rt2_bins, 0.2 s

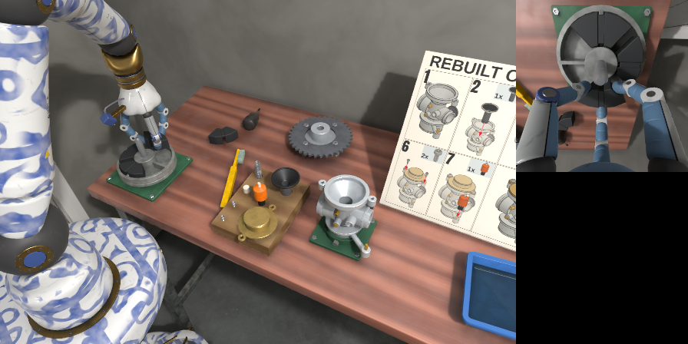R 366 221 71, 0 -1 -100, 20 98 -1, 36, tips 0 -27 146, 23 13 146, -22 12 146. Base. Camera 113 -520 633, 42 58 -69, 74 -66 -10

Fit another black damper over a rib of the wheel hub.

0 126 128 124 128 128 128 217 128 128 128 128 128 128 128 128 128 128 128 128
